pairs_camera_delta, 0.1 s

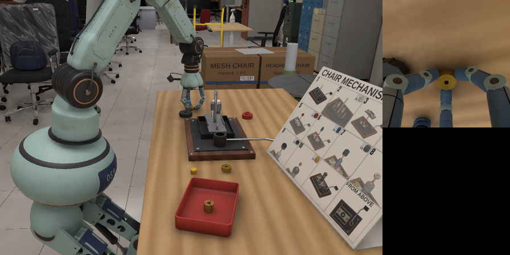R 1 -89 1359, 0 92 39, 66 -29 69, 27, tips 0 -21 147, 19 11 146, -19 11 147. Base. Camera 1304, 0 -92 -39

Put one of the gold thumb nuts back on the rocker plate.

grip=-18 thumb thumb_x=+0 thumb_y=+6 thumb_z=+0 index index_x=-5 index_y=-2 index_z=+0 middle middle_x=+5 middle_y=-3 middle_z=+0
